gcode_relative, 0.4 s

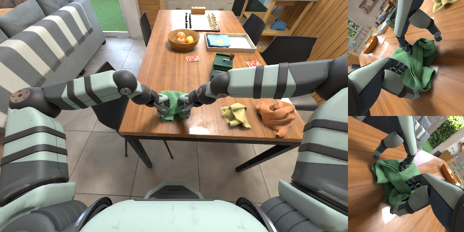R 492 -45 792, -7 4 -100, 87 49 -4, 66, tips 13 0 104, 17 79 105, 3 79 105, -10 79 102. L 494 49 788, -7 -4 -100, -88 47 4, 66, tips 12 0 104, 17 -78 105, 3 -79 105, -11 -79 102. Base. Head 0 55. Camera 127 0 1271, 57 0 -82, 0 -100 0

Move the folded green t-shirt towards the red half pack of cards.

T1 G91 G1 X-37.7 Y-1.3 Z-0.9 A-0.5 B0.9 C0.1 S66.3
T2 G91 G1 X-37.7 Y0.2 Z-0.2 A0.2 B0.9 C0.1 S66.3
